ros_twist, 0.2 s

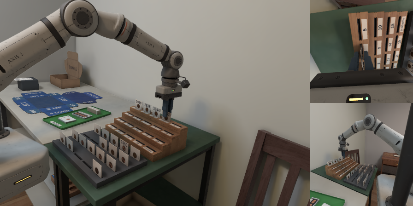R 337 619 946, 1 -1 -100, -26 -97 0, 13. Base. Camera 733 -136 1238, -50 82 -28, 84 54 8

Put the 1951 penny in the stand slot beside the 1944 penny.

twist: {linear: {x: 0.000, y: 0.000, z: 0.000}, angular: {x: 0.00, y: 0.00, z: 0.00}}
gripper: {position: 0.017}
cmd_vel: {linear: {x: 0.000, y: 0.000}, angular: {z: 0.00}}
